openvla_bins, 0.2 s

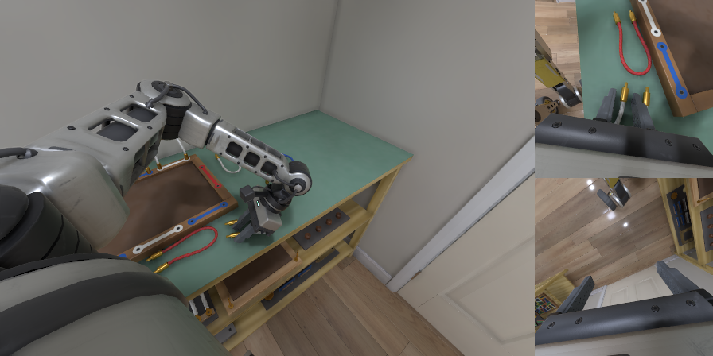R 387 211 131, 0 75 66, -34 -62 70, 110. L -73 138 511, -65 66 37, -23 -64 73, 28. Base. Head 35 41. Camera 1299, 0 -75 -66

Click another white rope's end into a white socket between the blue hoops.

128 128 128 128 128 128 255 128 129 129 128 128 128 65 128 128 128 128 128
